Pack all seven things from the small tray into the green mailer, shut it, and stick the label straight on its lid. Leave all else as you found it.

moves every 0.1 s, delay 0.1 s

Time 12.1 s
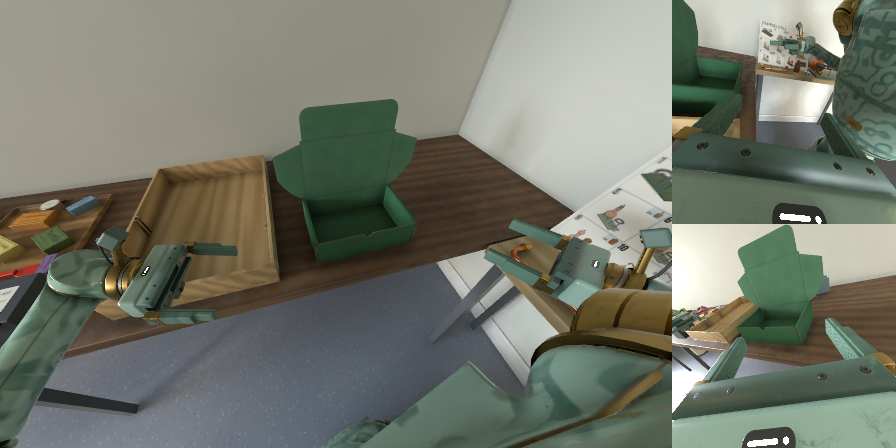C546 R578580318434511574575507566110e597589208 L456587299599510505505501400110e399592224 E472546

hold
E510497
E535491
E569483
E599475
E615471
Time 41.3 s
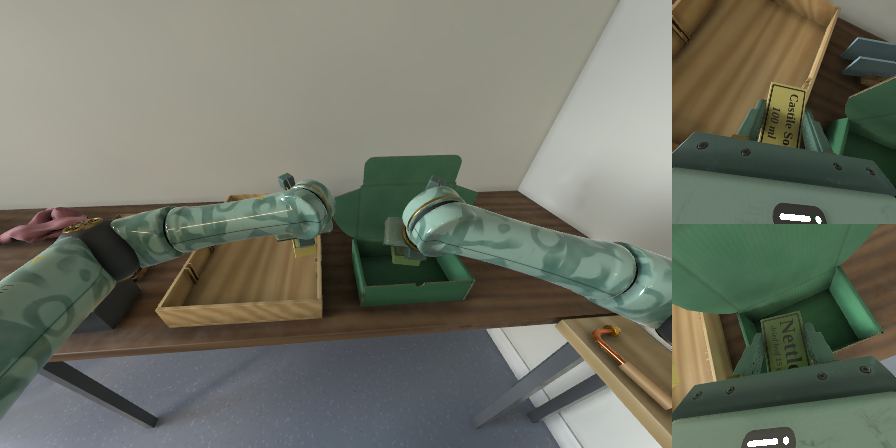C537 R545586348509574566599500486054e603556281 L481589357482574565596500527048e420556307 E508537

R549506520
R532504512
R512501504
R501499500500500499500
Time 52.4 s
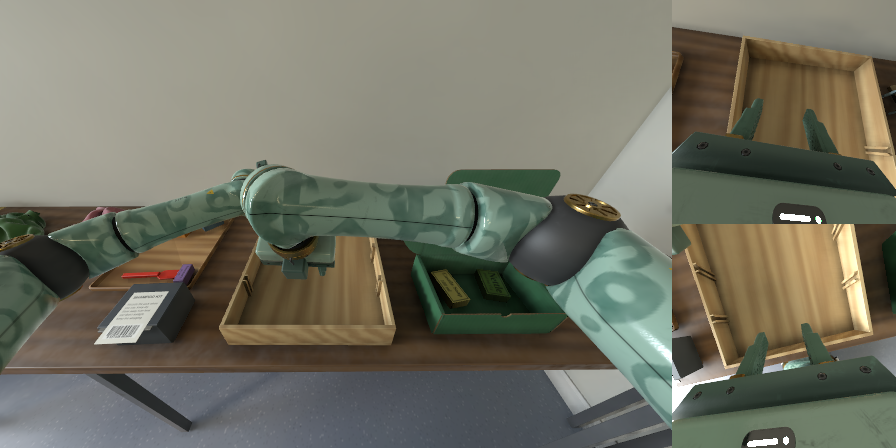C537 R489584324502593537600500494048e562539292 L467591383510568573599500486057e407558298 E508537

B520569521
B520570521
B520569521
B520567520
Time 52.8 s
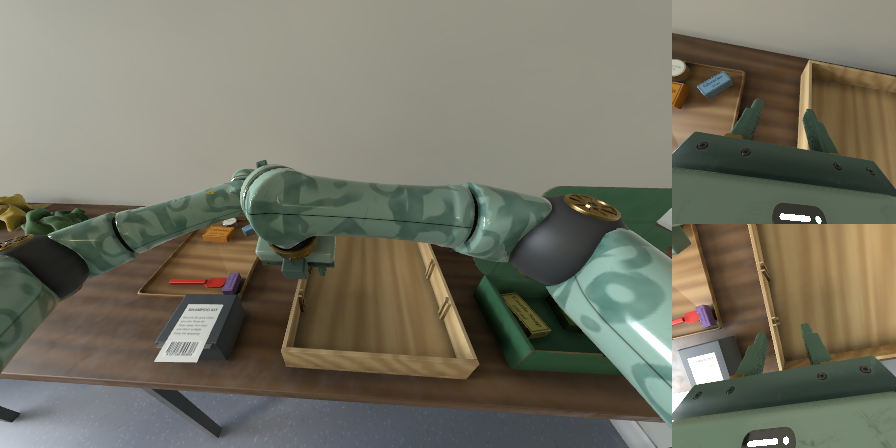C537 R489584324502593537600500494048e563539292 L467591383510568573599500486057e408558298 E508537

B519563519
B517559518
B516554517
B514548515
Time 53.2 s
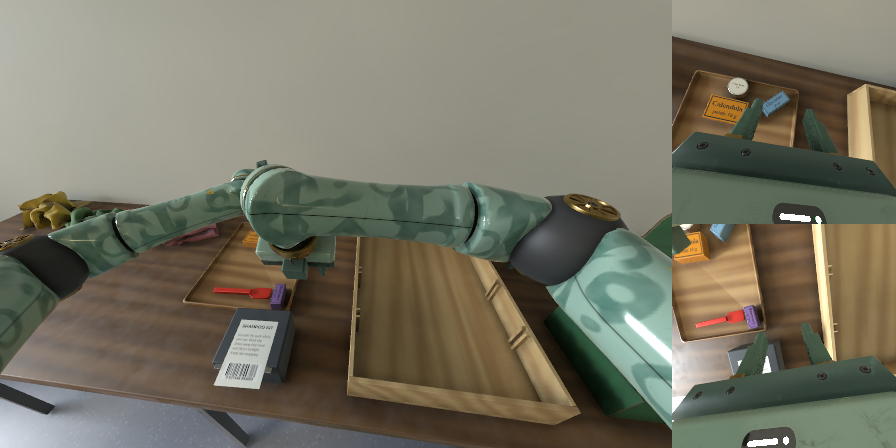C537 R489584324502593537600500494048e562539292 L467591383510568573599500486057e407558298 E508537

B512540512
B510532510
B507523507
B504514504
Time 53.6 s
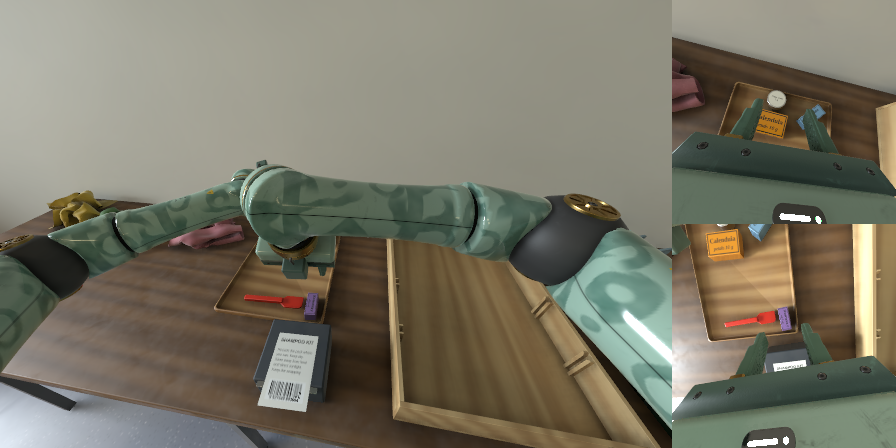C537 R489584324502593537600500494048e560539293 L467591383510568573599500486057e405558299 E508537

hold
hold
hold
hold
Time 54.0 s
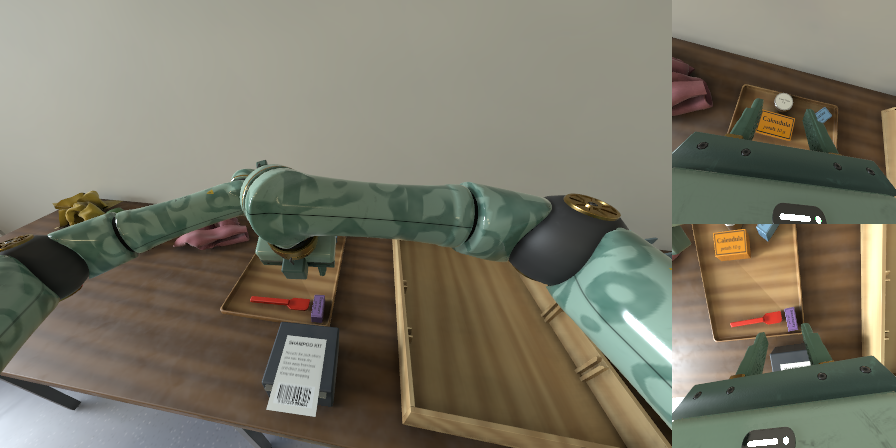C537 R489584324502593537600500494048e558539294 L467591383510568573599500486057e403558299 E508537

hold
hold
hold
R502521503 L504517510500500500513
R503543508 L507535521
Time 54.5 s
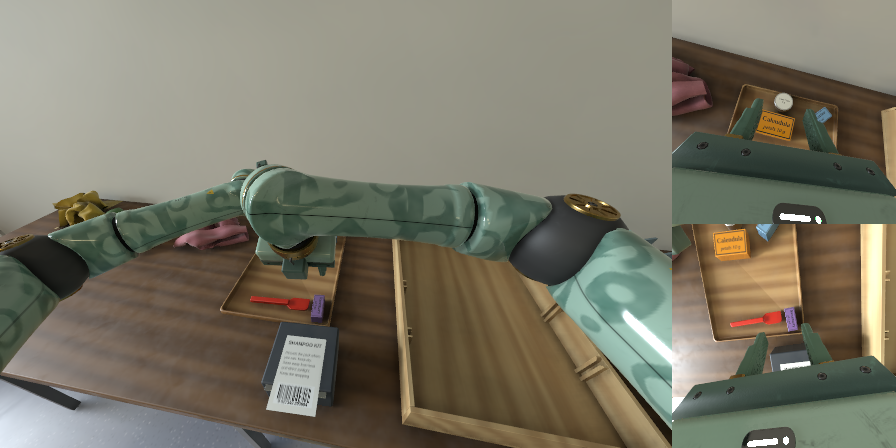C537 R489584324502593537600500494048e559539294 L467591383510568573599500486057e403558299 E508537

R505555511 L509546527
R505553511500501501500 L509544526
R504548508 L508539522
R502542507 L506535519
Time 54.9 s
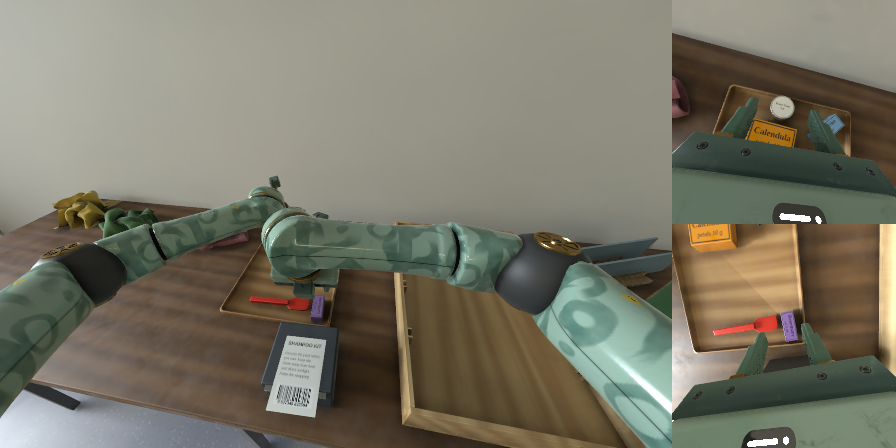C537 R491604328502593537600500494048e560553293 L470607393510568572599500486070e413565302 E508537

R501535507501500500500 L504529517
R500527506 L502524513
R500515504 L501513507
R500505501 L500505502
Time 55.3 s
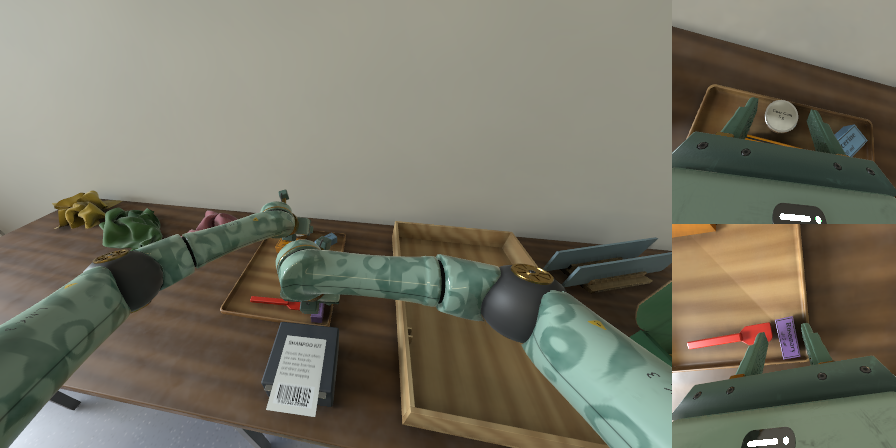C537 R492620331503593537600500493048e559564291 L472620401510568572599500486070e423570304 E508537

hold
hold
R501499500500500500475 L501499499500500501473
hold
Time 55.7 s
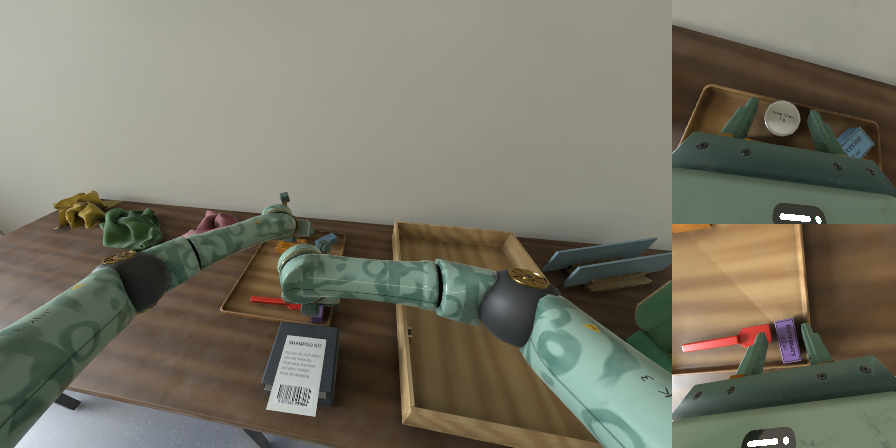C537 R492622332503593537600500493048e559565291 L472621401510568573599500486070e424570304 E508537

hold
hold
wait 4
R500498499
R500490498
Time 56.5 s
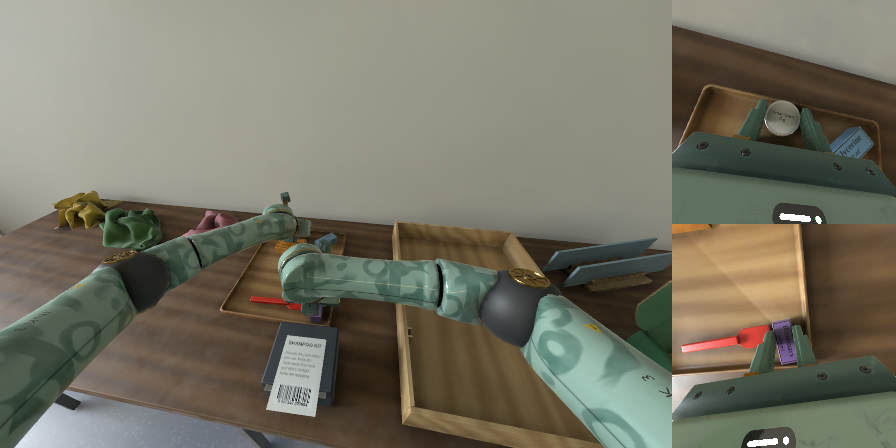C537 R492622332503593537600500493025e559565291 L472621401510568572599501486046e424570304 E508537

R500479498 L500498500
R500466496 L499489498
R502458494 L499478496
R511455495 L499465492
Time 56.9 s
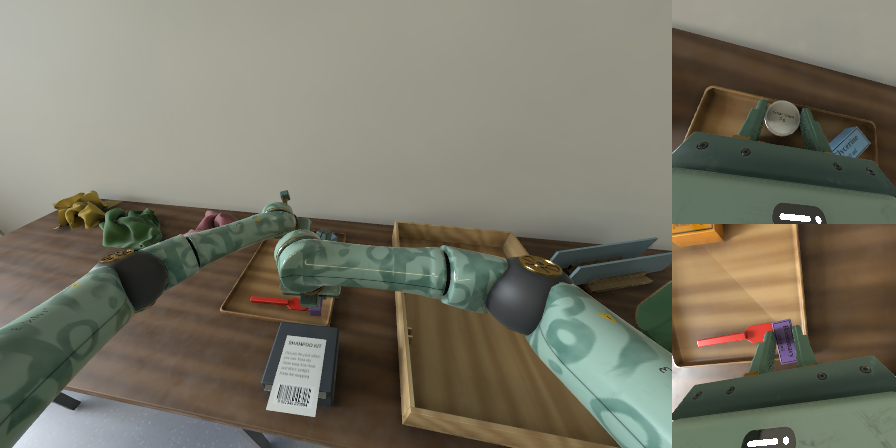C537 R492611331502593538600500493025e560560292 L472619401510568572599501486046e423570304 E508537

R522459498500499499500 L501457487500500499500
R536469502500498499500 L506457477500497500500
R546480505499497500500 L512463468500494500500
R552486508499497500500 L520473461500491500500
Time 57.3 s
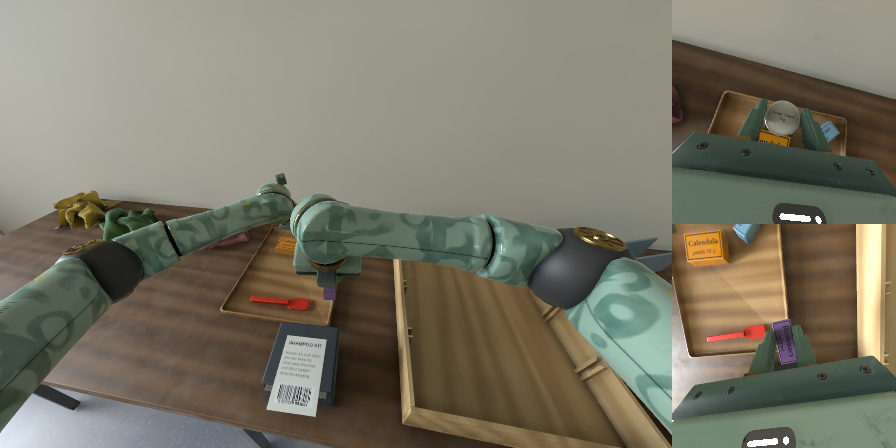C537 R503596331502593538600500495025e569549293 L473603394508568573599500489046e417564304 E508537

R552487509500497499500 L526481458499489500500e508495504
R551486508500497499500e544501486 L528486456499487500500e517496507
R550486508500497500500 L528487456500487501500
R551487508500497500500 L528487455500487501500
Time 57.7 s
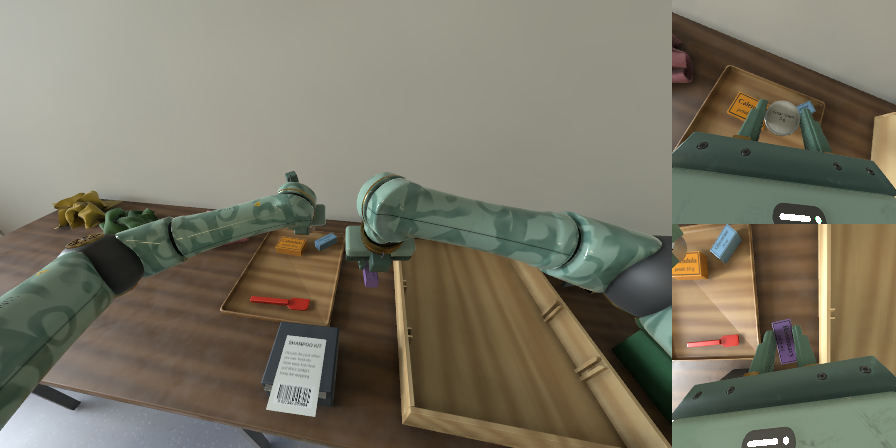C537 R524591334500593538600500500025e588549289 L483595377497568573600500505046e418562305 E508537

R551487508500497499500 L528486455500487500500
R551487508500497499500 L528486455500487500500
R547487508500497499500 L526487457500488501500
R531492504 L518491472
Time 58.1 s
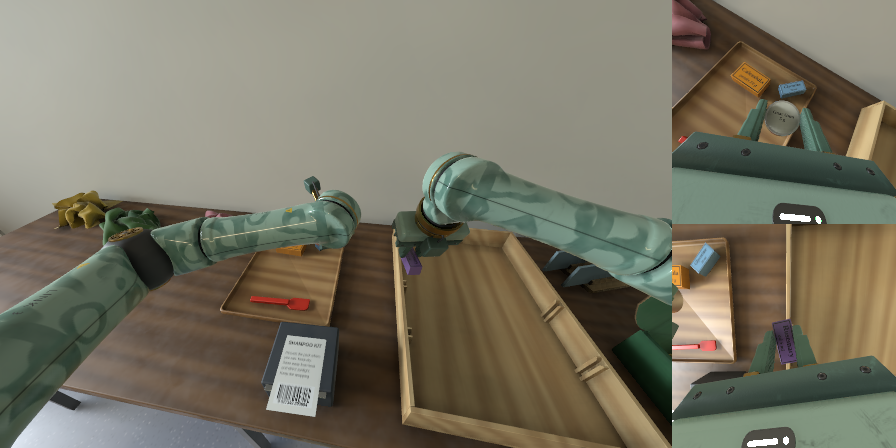C537 R545585338498593538600500505025e604549281 L494589358484568572598500522046e430562308 E508537

hold
R499499500
hold
hold
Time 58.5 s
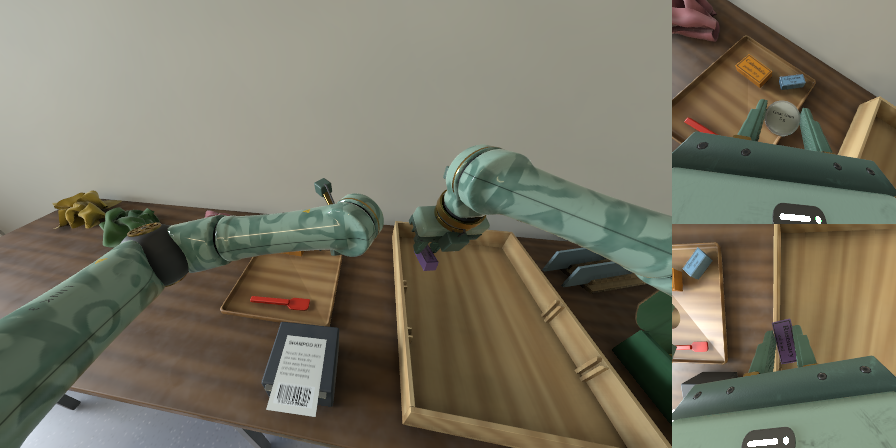C537 R551584338498593538600500506025e609549278 L497588354481568571597500526046e436560309 E508537

B499497499
B497491498
B495485496
L502499498500499500500 B494478494
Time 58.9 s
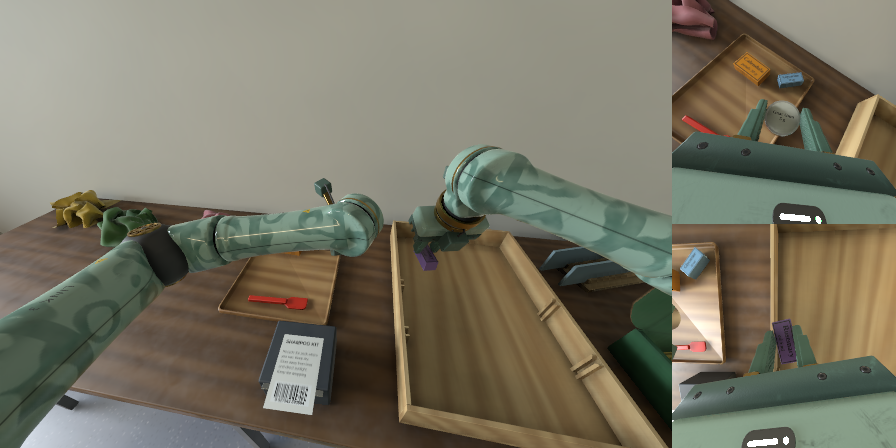C537 R551584338498593538600499506025e609548278 L497588354481568571597500526046e436560309 E508537

B492472492
B490467491
B488462490
B486457489
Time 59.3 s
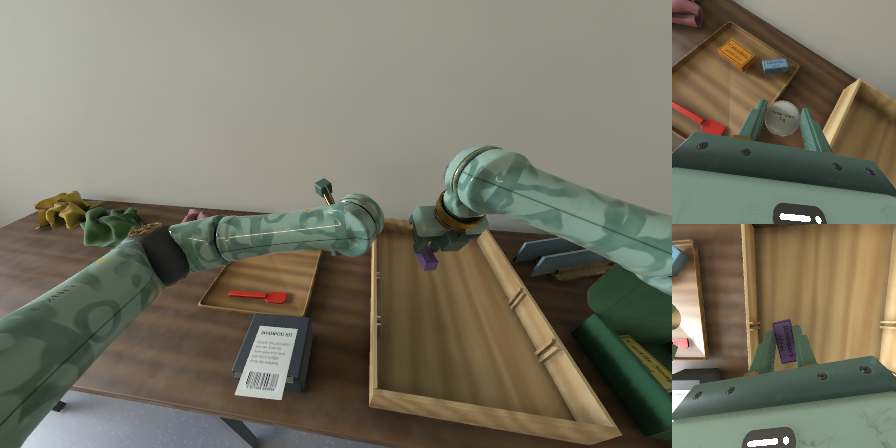C537 R550584338498593538600500506025e607548279 L497588354480568570596500527046e434560309 E508537

B485453487
B484450486
B483447485
B482445485
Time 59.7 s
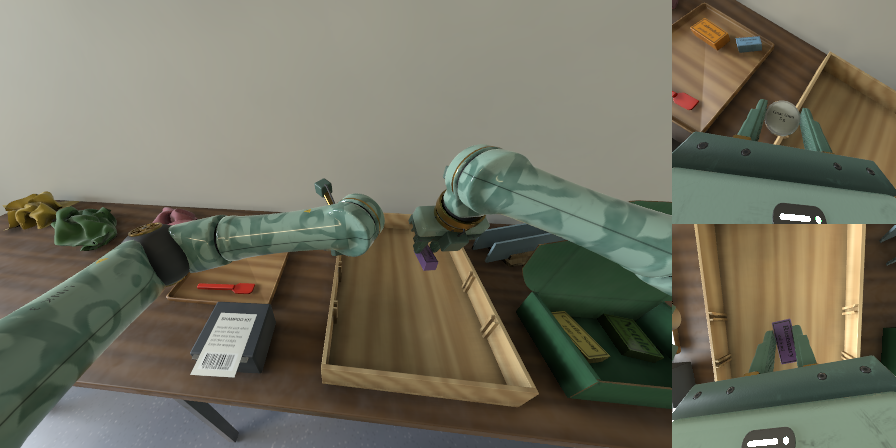C537 R550584338498593538600500506025e606548280 L497588354480568570596500527046e433560310 E508537

B482443484
B482442484
B482442484
B482444485
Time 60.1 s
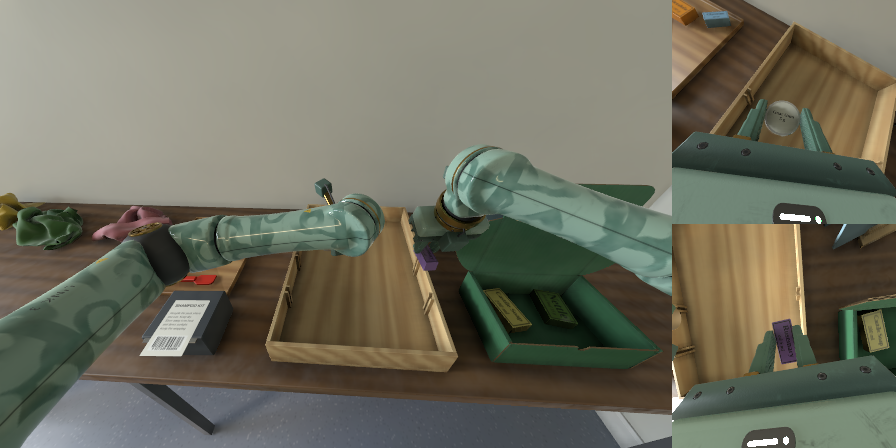C537 R550584338498593538600500506025e605548280 L497588354480568570596500527046e433560310 E508537

B482445485
B483447486
B485450486
B486454487
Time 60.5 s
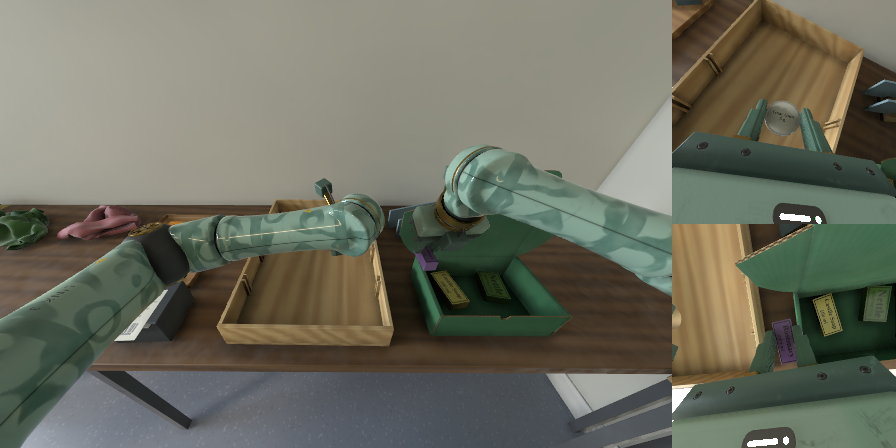C537 R550584338498593538600500506025e606549280 L497588354480568571596500527046e433560310 E508537

B487458488
B488463490
B490468491
B492473493
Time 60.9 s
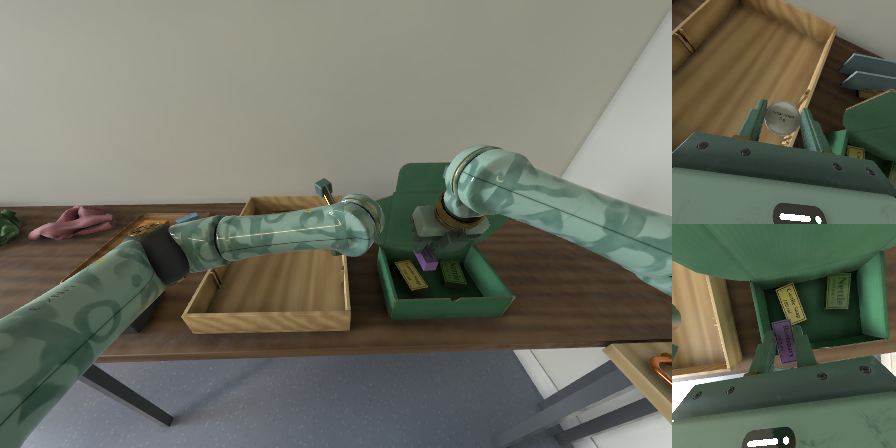C537 R550584338498593538600500506025e607549279 L497588354480568571596500527046e434560310 E508537

B494479495
B495486496
B497493498
hold
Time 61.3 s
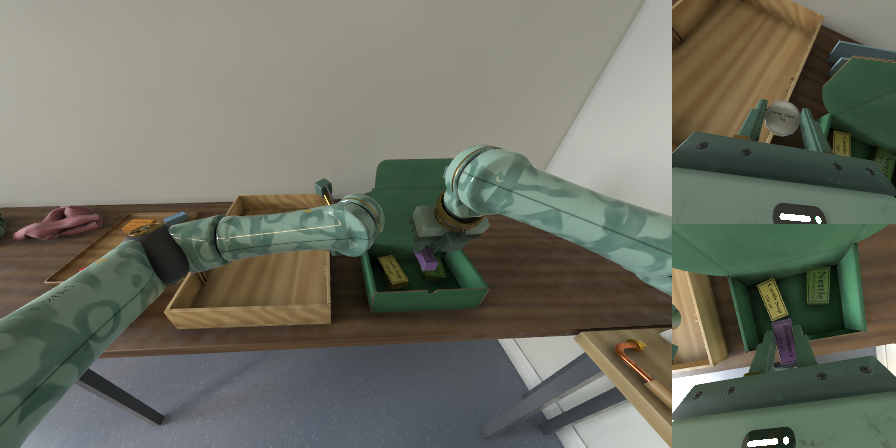C537 R550584338498593538600500506025e608549278 L497588354480568571596500527046e436560309 E508537

hold
hold
hold
hold
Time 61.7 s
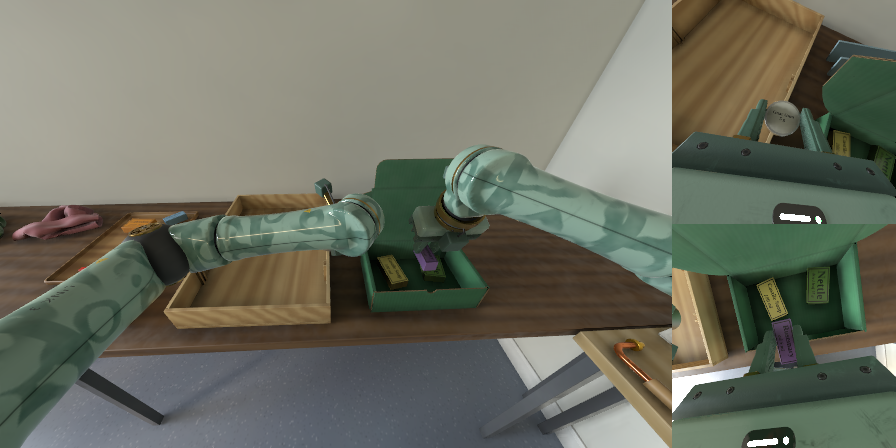C537 R550584338498593538600500506025e609549278 L497588354480568570596500527046e436560309 E508537

hold
R506512516
R512525532
R513534538
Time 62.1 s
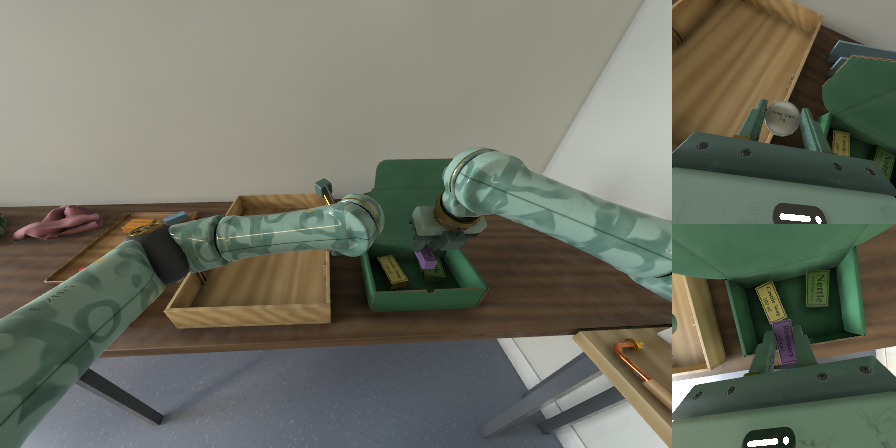C537 R552587343498593538600500506025e608550279 L497588354480568571596500527046e437560309 E508537

R511537535500501500500
R507541528
R503544521
R500542514
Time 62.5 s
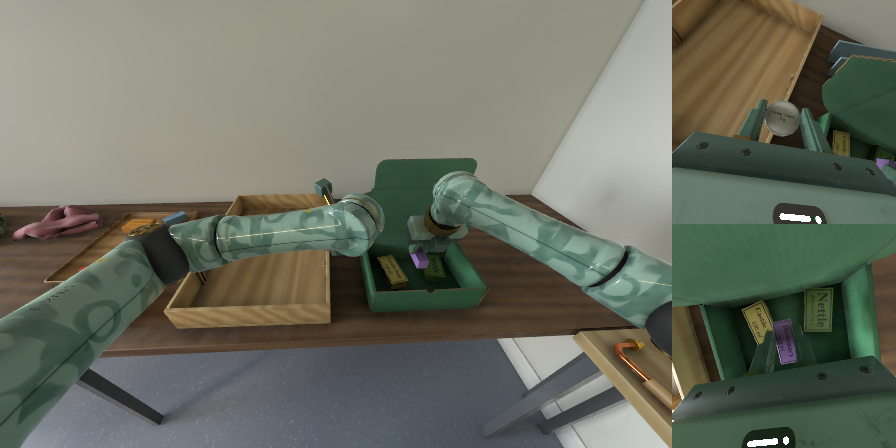C537 R556604356498593537600500505025e603560281 L497588354480568571596500527046e436560309 E508537

R499537508
R499532504
R500526502
R499516501
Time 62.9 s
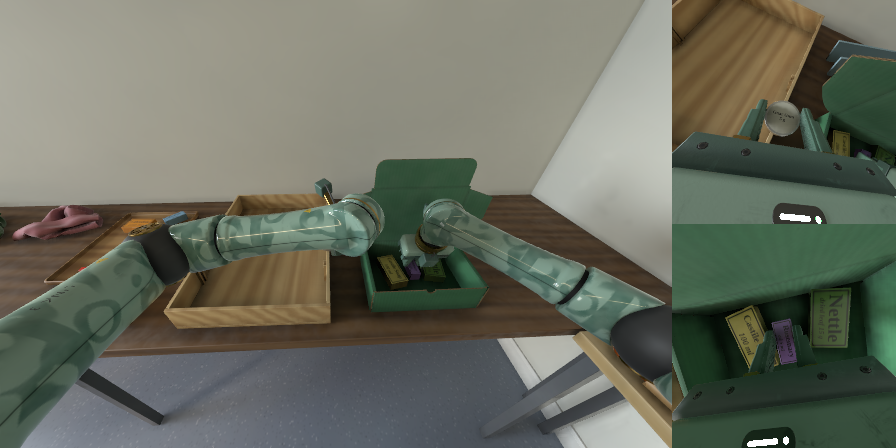C537 R556619359499593537600499505025e598568281 L497588354480568570596500527046e436560309 E508537

hold
hold
hold
R501499499500500501510
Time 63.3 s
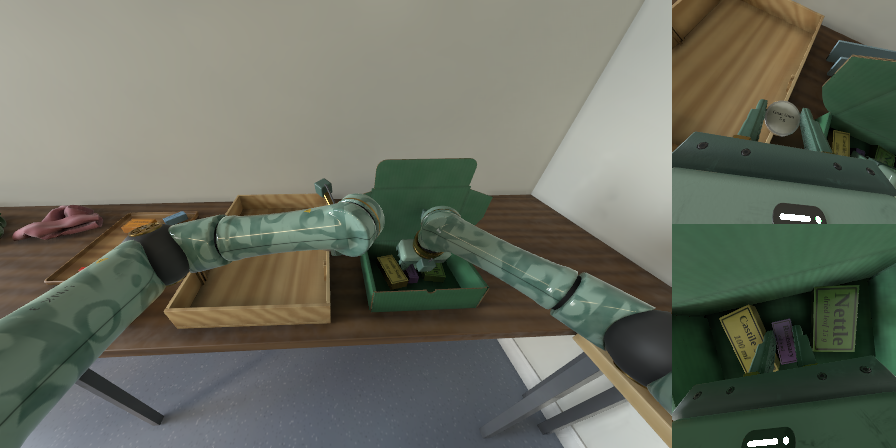C537 R556622360499593537600499505025e597570280 L497588354480568571596500527046e436560309 E508537

hold
hold
hold
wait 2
R499496500
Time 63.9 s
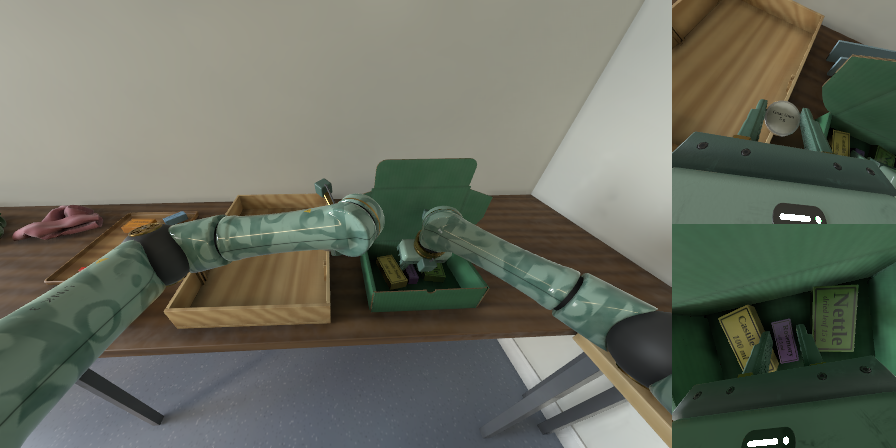C537 R556622360498593537600500505035e598570280 L497588354480568570596500527046e436560309 E508537

R500480498
R500462496
R501449493
R502446490500500499500
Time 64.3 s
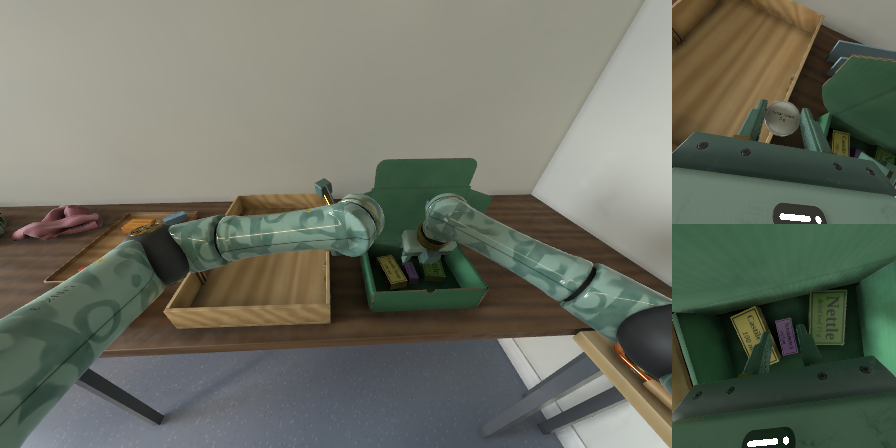C537 R556611359498593538600501505035e599567280 L497588354480568571596500527046e436560309 E508537

R506446486501503499500
R512448481502506499500
R519451476504509499500
R524456472505512498500
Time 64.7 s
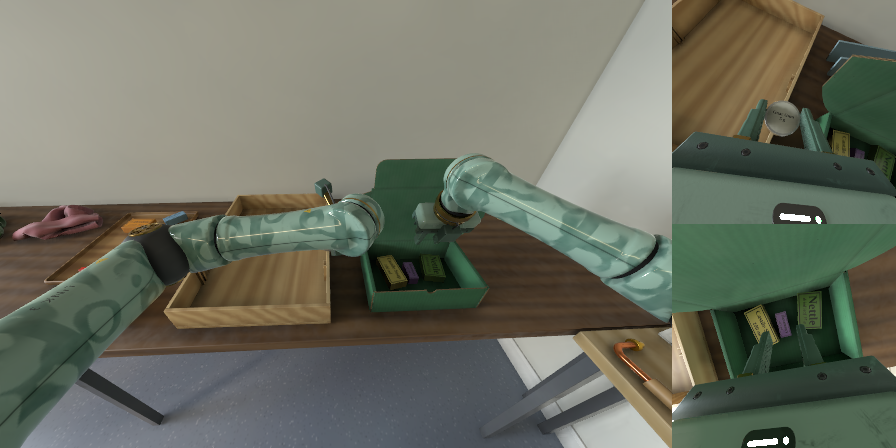C537 R559589352501592540600499500035e605555280 L497588354480568570596500527046e436560309 E508537

R528461468505515498500
R531465466506516497500 L503499499
R534475464507517497500 L522499495
R535487462507518497500 L543499491
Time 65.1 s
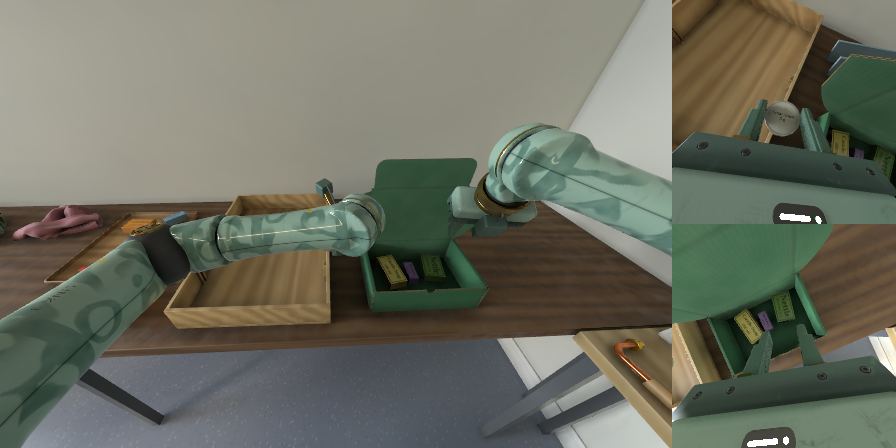C537 R571573340513587547598497479035e616545272 L499588354480568570596500527046e437560309 E508537

R536500461507518498500 L555499489
R535508461507518498500 L556499489
R534515460507518498500 L555499489
R535519460507518498500 L555499488
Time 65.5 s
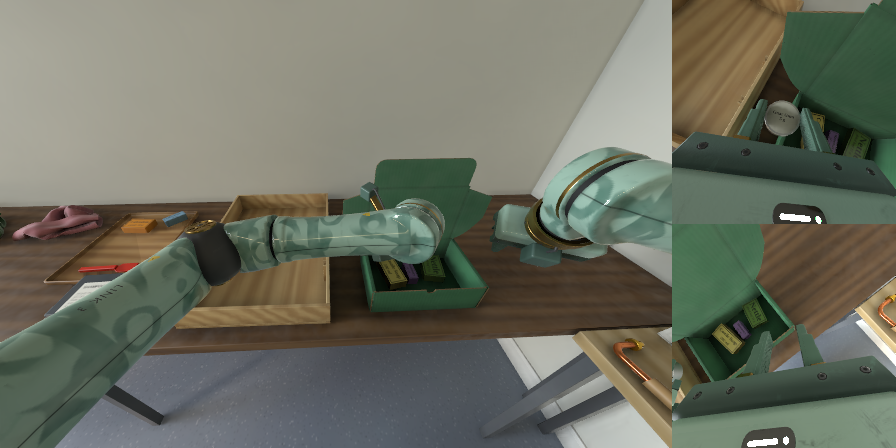C537 R585574324528581551589497455035e627542259 L520588350480568570596501527046e457559308 E508537

R535522461507518497500 L555499488
R532521463506517497500 L552499489501502499500
R520513475504512499500 L533498493
L512498497
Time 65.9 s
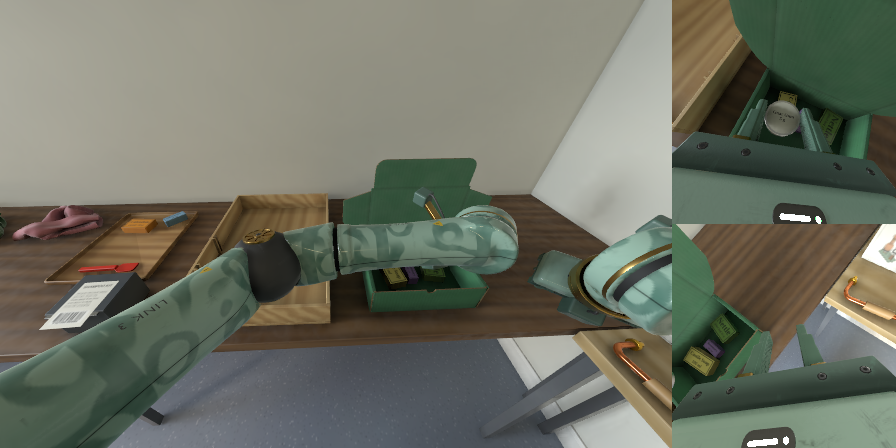C537 R598582309544575550576500435035e634544244 L542588345480568571596501526046e479556301 E508537

R500500499
L499500501
hold
hold
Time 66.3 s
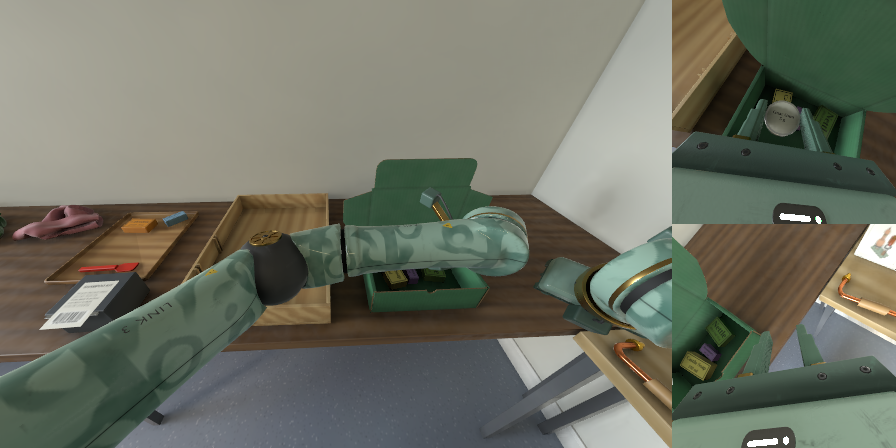C537 R599583308545575549574500433035e635545242 L543588345481568571597500526046e481556299 E508537

hold
L499499500
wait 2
L495514513
L491529526
L488537533
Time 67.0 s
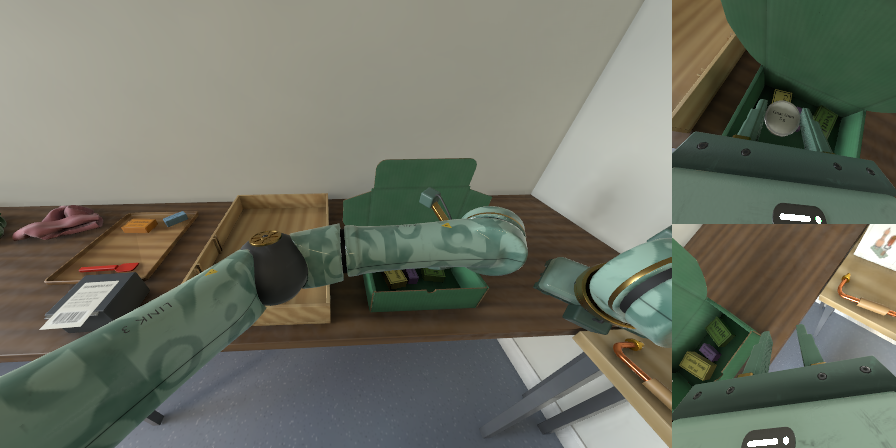C537 R599583308545575549574500433035e635545243 L543590347481568571597500526046e481557299 E508537

L489536530
L492534523
L495532516
L497529509
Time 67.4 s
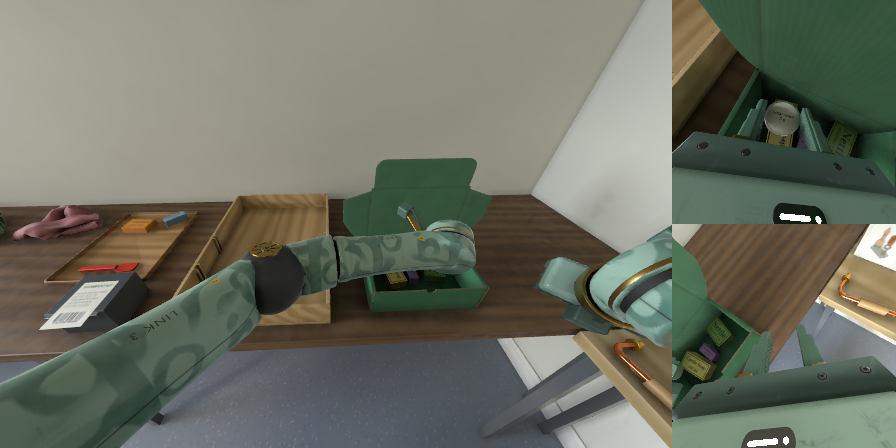C537 R599583308545575549574500433035e635545242 L538605359481568571597500526046e480562299 E508537

L498524505
L499514501
L500505500
hold
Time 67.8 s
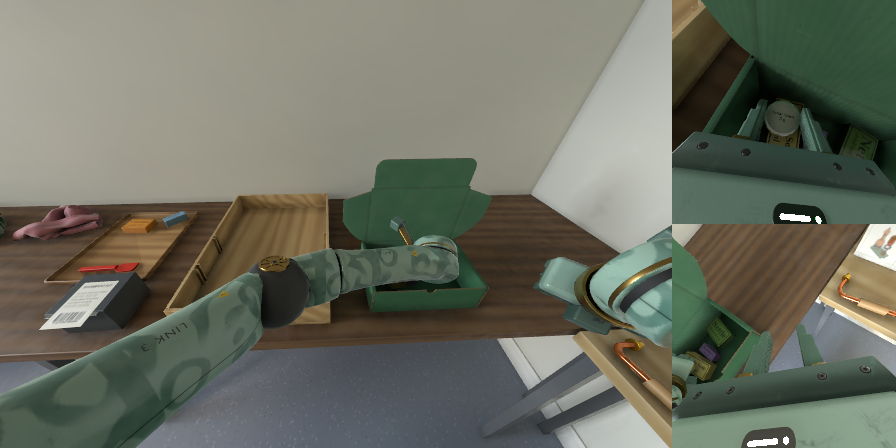C537 R599583308545575549574500433035e635545242 L538615362481568571597500526046e481565297 E508537

hold
R500500499500500500517 L499500499500501500510
hold
L500499500500500500500
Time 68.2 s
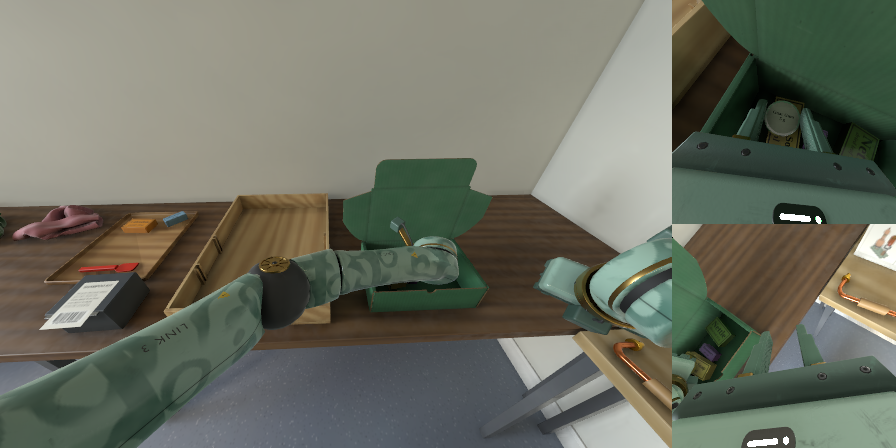C537 R599583308545575549574500433040e635545242 L538615362482568571597500525056e481566297 E508537

L500499500
hold
hold
L500496499
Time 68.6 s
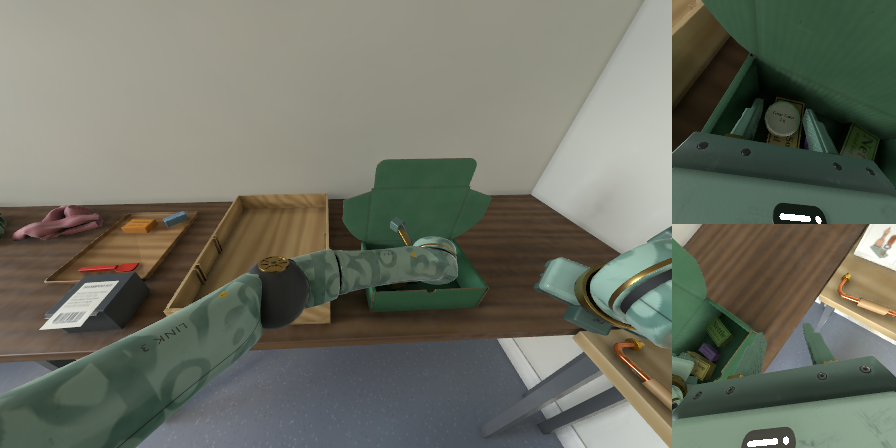C537 R599583308545575549574500433052e635545242 L538615362482568571597500525056e481566297 E508537

L501480496
R498499501500501499500 L502462492
R491499507501506499500 L503450486e493479509
R483500513501513499500 L500449482500501500500e491479510
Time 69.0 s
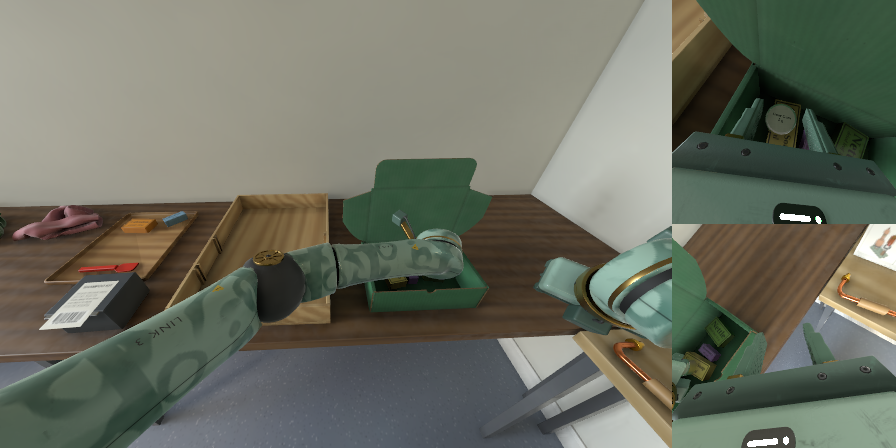C537 R599583308545574549574500433052e635545243 L538607360482568571597500525056e479563299 E508537

R478501517501516498500 L485457484500505500500
R476500518501516497500 L466469487500509500500
R476499517502516497500 L451482492500512500500
R477499516502517498500e460467540 L446490495500514501500
